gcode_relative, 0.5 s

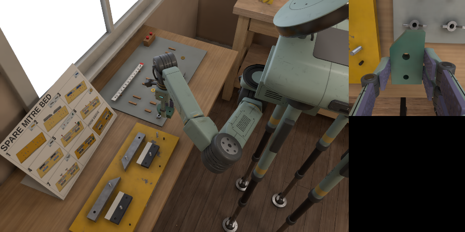R 542 128 104, 0 -1 -100, 1 -100 1, 42. Base. Camera 221 795 1007, 24 -57 -79, -92 -40 1

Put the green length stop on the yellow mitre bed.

G91 G1 X-12.1 Y80.2 Z-12.4 A0.0 B0.0 C0.0 S31.8
